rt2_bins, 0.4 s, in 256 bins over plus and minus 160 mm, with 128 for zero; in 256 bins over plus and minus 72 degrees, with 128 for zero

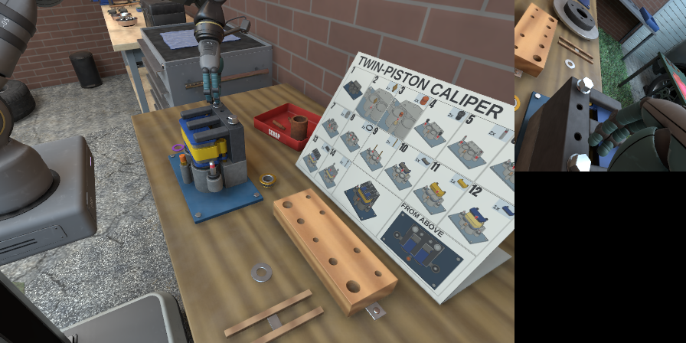R 486 52 188, 1 0 -100, -52 -86 -1, 30, tips 12 18 104, 20 60 106, 5 60 105. Base. Camera 305 -563 457, 32 72 -62, 90 -43 -3

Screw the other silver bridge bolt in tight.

0 128 114 131 128 128 211 160 128 128 128 128 128 128 128 128 128 128 128 128
